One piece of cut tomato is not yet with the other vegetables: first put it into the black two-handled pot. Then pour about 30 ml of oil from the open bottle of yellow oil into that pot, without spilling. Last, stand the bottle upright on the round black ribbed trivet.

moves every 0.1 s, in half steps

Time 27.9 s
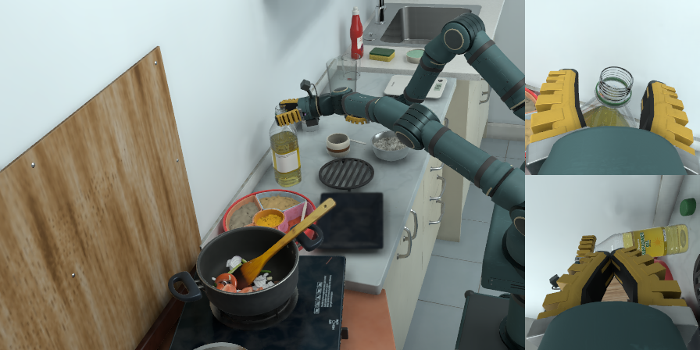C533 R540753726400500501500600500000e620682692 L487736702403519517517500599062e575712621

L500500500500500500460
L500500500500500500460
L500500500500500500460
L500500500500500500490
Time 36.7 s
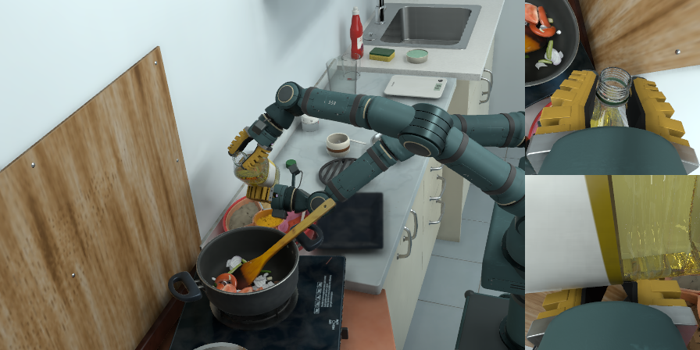C533 R463752622405492530517568572000e584716620 L462710597428566481439451562029e568679558

R498496496528496495500 L494526450529494494500
R498498496526496494500 L494528453526494494500
R499496497525496493500 L495528460524496495500
R499496497524496495500 L497526464524496495500
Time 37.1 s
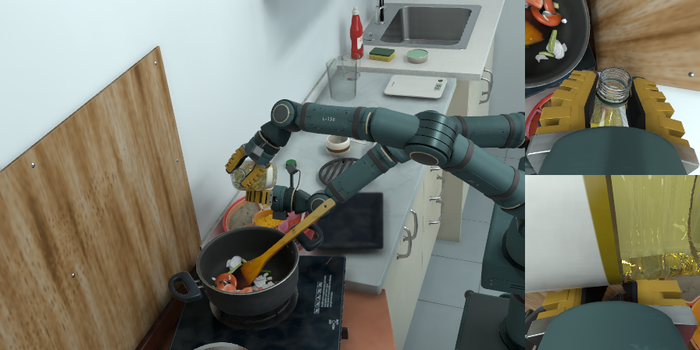C533 R463752620404491525517552584000e584717619 L461715588431572492435442549029e568679549

R499494502523498497500e502502488 L497526468522496494500
R499496502520500497500 L498524476518498496500
R499496502515500497500 L497520480515498497500
R501494503513500498500 L500516484513498498500
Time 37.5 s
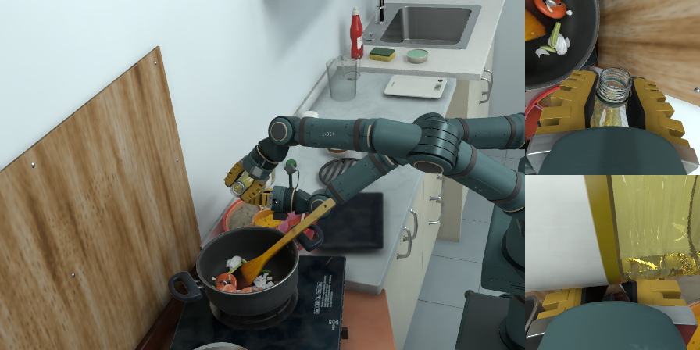C533 R462752620403490523517538591000e584718617 L460720582433574502432438540029e568680543

R501494503507500499500 L501512489508498498500
R501494503504500500500 L501508494505500499500
L500504496503500499500
hold
